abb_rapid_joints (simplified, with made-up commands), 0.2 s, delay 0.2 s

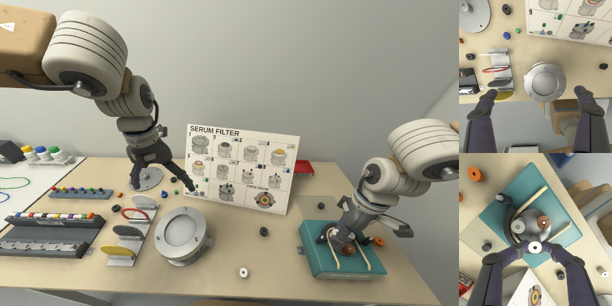R joints 119 44 -121 128 -69 8 32, 317 -291 106, 0 0 -100, -75 66 0, 15, tips 0 -17 145, 0 15 145. L joints 132 23 -113 109 -72 33 -96, 363 190 230, 0 0 -100, 0 -100 0, 126, tips 0 75 146, 0 -74 147. Torso joints 473. Base. Camera 110 3 554, 78 4 -63, 4 -100 0
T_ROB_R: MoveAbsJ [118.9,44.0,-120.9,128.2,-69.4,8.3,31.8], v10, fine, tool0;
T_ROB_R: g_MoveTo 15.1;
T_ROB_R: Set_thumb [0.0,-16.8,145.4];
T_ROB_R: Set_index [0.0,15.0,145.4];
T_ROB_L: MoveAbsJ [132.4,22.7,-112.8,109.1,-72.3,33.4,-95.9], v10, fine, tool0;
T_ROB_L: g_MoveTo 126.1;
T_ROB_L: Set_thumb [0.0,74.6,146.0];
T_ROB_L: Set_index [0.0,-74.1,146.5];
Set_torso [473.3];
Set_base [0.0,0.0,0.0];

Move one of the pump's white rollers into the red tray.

T_ROB_R: MoveAbsJ [123.6,44.1,-119.8,120.2,-73.0,16.0,29.4], v200, fine, tool0;
T_ROB_R: g_MoveTo 0.0;
T_ROB_R: Set_thumb [0.0,3.6,136.0];
T_ROB_R: Set_index [0.0,-12.6,131.1];
T_ROB_L: MoveAbsJ [132.4,22.6,-112.8,109.0,-72.3,33.4,-96.0], v10, fine, tool0;
Set_base [0.1,0.0,0.0];
